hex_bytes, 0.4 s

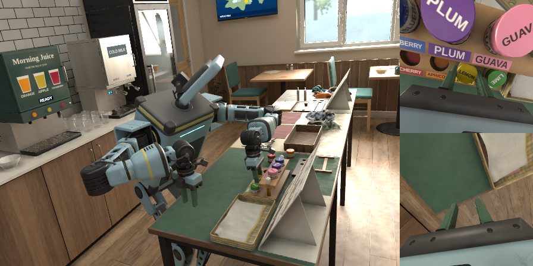R -113 636 1047, -1 100 0, 75 1 -66, 41. L 192 719 1317, 12 99 -6, -47 0 -88, 40. Base. Camera 769, -4 33 94, 99 12 0

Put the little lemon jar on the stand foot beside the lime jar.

800800800800800800A1B7F5803850800800800AF5800800800
